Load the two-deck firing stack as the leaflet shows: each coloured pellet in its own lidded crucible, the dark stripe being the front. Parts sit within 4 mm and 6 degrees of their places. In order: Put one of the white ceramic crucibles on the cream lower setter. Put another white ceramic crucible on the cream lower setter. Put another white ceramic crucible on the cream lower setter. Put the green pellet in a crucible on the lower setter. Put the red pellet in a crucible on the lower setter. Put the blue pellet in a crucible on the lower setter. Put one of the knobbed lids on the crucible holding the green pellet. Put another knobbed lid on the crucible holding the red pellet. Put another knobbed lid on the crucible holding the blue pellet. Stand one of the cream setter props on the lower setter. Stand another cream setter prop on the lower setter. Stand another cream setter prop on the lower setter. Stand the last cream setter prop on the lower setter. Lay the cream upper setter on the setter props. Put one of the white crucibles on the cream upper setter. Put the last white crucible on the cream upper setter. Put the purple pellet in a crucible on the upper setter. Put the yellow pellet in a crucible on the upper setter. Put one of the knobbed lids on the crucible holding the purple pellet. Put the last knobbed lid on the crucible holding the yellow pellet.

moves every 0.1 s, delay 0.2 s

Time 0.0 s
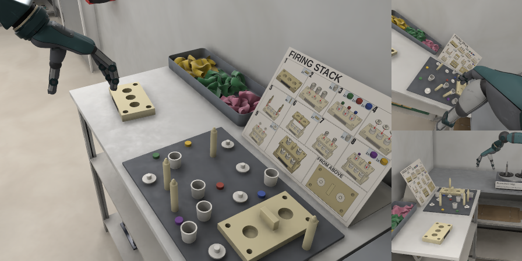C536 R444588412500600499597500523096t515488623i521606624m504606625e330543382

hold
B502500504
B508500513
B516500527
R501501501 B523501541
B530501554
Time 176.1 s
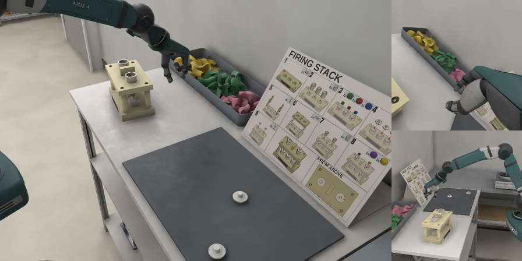C536 R487631500500600500584500554017t515524625i516570626m506543574e394551435

R524513447500511500500
R525512447499510500500
R525513447499510500500
R525512447500511499500
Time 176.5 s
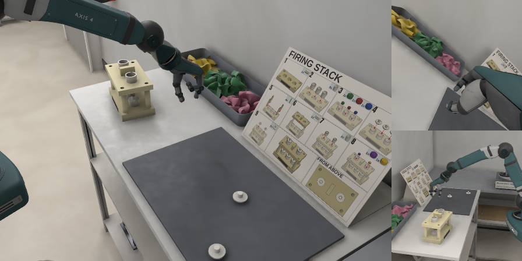C536 R496636480500600501592500540017t515524625i516570626m506543574e397551430

R524512447500511499500
R524512447500510500500
R524512447499510500500
R524513447500510500500
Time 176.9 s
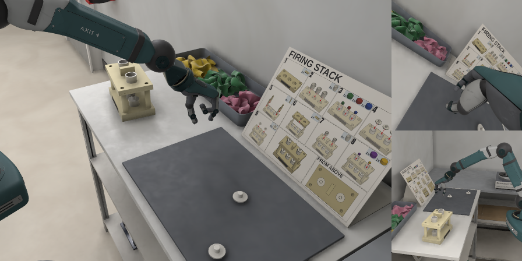C536 R506642459500600501597500526017t515524625i516570626m506543574e402552426

R524512447500510500500
R524513447500510500500
R524513447500509499500
R523514448499509499500
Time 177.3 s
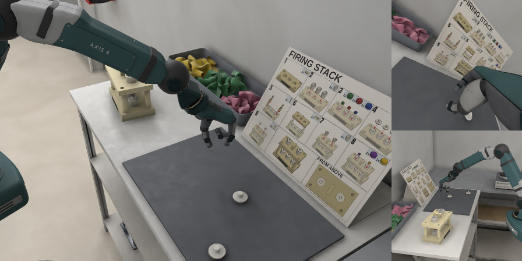C536 R516647438499600500599500511017t515524625i516570626m506543574e409556421

R521516451500508500500
R515519464500506500500
R509519478500503499500
R504512489
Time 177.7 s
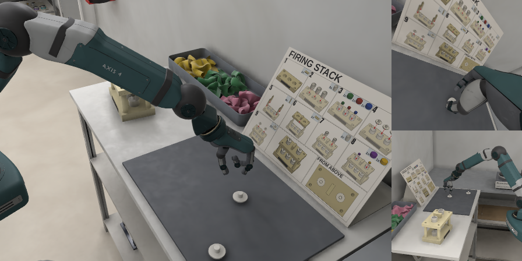C536 R526653417499600500600501498017t515525625i516570626m506543574e418562415

R501505495
R500501499500500500500
hold
hold
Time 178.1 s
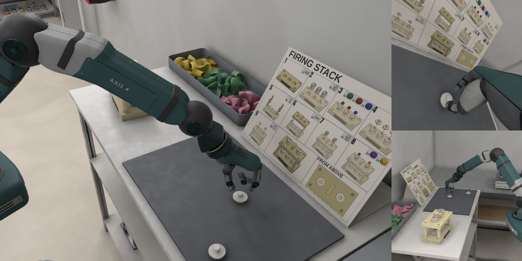C536 R528658412500600500600500495017t515525625i516570626m506543574e421565413

R499504500t500506500i500494500
R499509500
R499511500i500494500
R500509500t500505500i500494500
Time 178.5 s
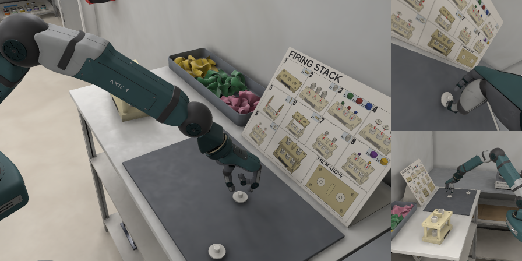C536 R528659412500600500600500495013t515527625i516568626m506543574e421565413

Rt500505500i500494500
Rt500505500i500493500
Rt500505500i501493500
Rt500502499i501497499
